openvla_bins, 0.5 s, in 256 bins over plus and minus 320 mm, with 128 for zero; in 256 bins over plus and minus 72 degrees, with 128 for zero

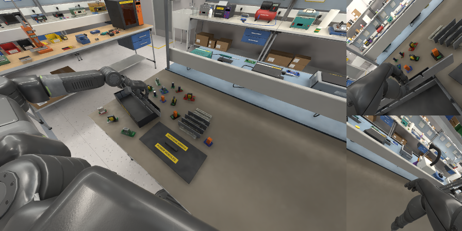R 536 74 253, 0 64 77, 79 -48 39, 96, tips 15 -12 123, 21 106 124, 4 106 125, -13 107 122, -28 104 102. L -172 -103 683, 5 59 81, -74 56 -36, 0, tips 15 -41 124, 24 -54 125, 6 -54 125, -10 -43 56, -22 -41 51. Base. Head 23 49. Camera 1419, -1 -64 -76

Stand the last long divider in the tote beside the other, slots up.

128 128 128 128 128 128 255 128 128 128 128 128 128 128 128 128 128 128 128 128 128 128 95 126 130 129 130 130 0 128 128 128 128 128 128 128 128 128 128 128 128 128 128 128 128 128 128 128 128
